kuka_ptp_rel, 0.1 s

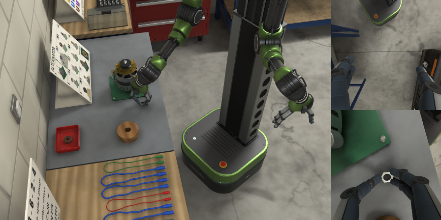R joints -12 6 64 -40 -59 -97, 494 -188 24, -3 3 -100, -60 80 4, 16, tips 0 -17 145, 12 17 146, -12 16 147. L joints 52 -14 124 -42 -106 -101, 198 481 256, 0 0 -100, -81 59 0, 126, tips 0 75 145, 12 -74 147, -12 -74 147. Torso joints 831. Base. Camera 1175 893 1439, -40 -52 -76, -77 63 -3

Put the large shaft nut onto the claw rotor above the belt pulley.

R: PTP_REL {A1 0.66, A2 -1.54, A3 4.49, A4 1.01, A5 -1.24, A6 -2.71}
R: GRIP(1.5)
